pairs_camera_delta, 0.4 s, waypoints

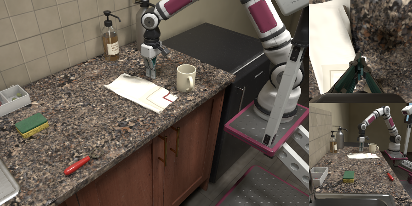R -13 -127 1207, 0 80 60, 61 -47 64, 0. Camera 669, -1 -80 -60

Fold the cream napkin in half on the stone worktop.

position x=-91 y=-2 z=-12 rotation rx=+0.4 ry=+0.2 rz=-0.3
